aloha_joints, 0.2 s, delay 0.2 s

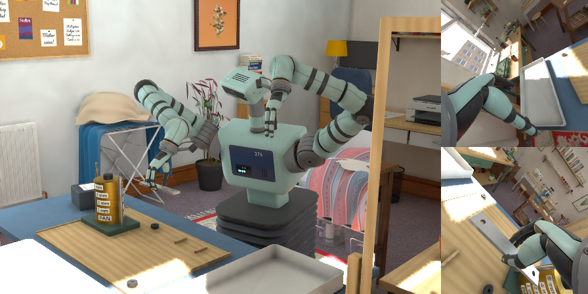R joints 144 63 -114 119 105 -79 121, 523 -135 1015, 1 1 -100, 97 -24 1, 23, tips 12 20 104, 18 56 105, 4 56 106. L joints 153 83 -88 106 146 -126 112, 449 238 1233, 0 0 -100, -96 -27 0, 81, tips 13 10 103, 18 -89 104, 3 -90 105. Torso joints 154. Base. Camera 1831 925 1557, -82 -52 -24, -53 85 1
[2.674, 1.452, -1.542, 1.856, 2.543, -2.206, 1.959, 1.00, 0.013, 0.010, 0.103, 0.018, -0.089, 0.104, 0.003, -0.090, 0.105, 2.517, 1.102, -1.993, 2.075, 1.837, -1.387, 2.109, 0.29, 0.012, 0.020, 0.104, 0.018, 0.056, 0.105, 0.004, 0.056, 0.106, 0.154, 0.000, 0.000, 0.000]

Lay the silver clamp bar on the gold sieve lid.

[2.674, 1.451, -1.543, 1.855, 2.543, -2.206, 1.959, 1.00, 0.013, 0.010, 0.103, 0.018, -0.089, 0.104, 0.003, -0.090, 0.105, 2.582, 1.366, -1.986, 2.053, 1.945, -1.474, 1.833, 0.10, 0.013, 0.032, 0.102, 0.017, 0.049, 0.103, 0.004, 0.052, 0.104, 0.154, 0.000, 0.000, 0.000]
